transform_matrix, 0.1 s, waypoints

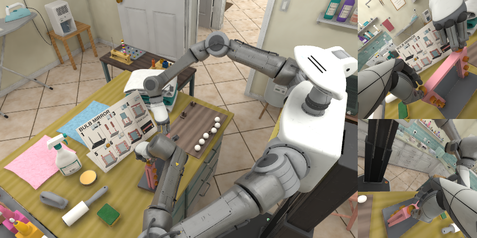R 599 51 253, 1 1 -100, -73 68 0, 14, tips 16 36 134, 25 66 135, 7 66 136, -11 44 71. L 565 236 251, -1 -1 -100, -99 12 1, 14, tips 16 -36 134, 26 -66 136, 7 -65 135, -11 -43 71. Base. Camera 157 669 1120, 35 -60 -72, -87 -50 -1
right matrix: -0.679 -0.734 0.006 0.599 -0.734 0.679 0.006 0.051 -0.009 0.000 -1.000 0.253; gripper: 0.014; thumb: 0.016 0.036 0.134; index: 0.025 0.066 0.135; middle: 0.007 0.066 0.136; ring: -0.011 0.044 0.071
left matrix: -0.124 -0.992 -0.014 0.565 -0.992 0.124 -0.011 0.236 0.012 0.012 -1.000 0.251; gripper: 0.014; thumb: 0.016 -0.036 0.134; index: 0.026 -0.066 0.136; middle: 0.007 -0.065 0.135; ring: -0.011 -0.043 0.071
base: 0.000 0.000 0.000

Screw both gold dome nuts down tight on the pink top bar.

right matrix: -0.484 -0.875 -0.005 0.599 -0.875 0.484 0.001 0.052 0.002 0.005 -1.000 0.250; thumb: 0.016 0.035 0.135; index: 0.026 0.065 0.135; middle: 0.007 0.066 0.135
left matrix: 0.126 -0.992 -0.004 0.565 -0.992 -0.126 -0.003 0.235 0.003 0.004 -1.000 0.250; gripper: 0.013; index: 0.025 -0.065 0.135; ring: -0.011 -0.043 0.072
base: 0.000 0.001 0.000
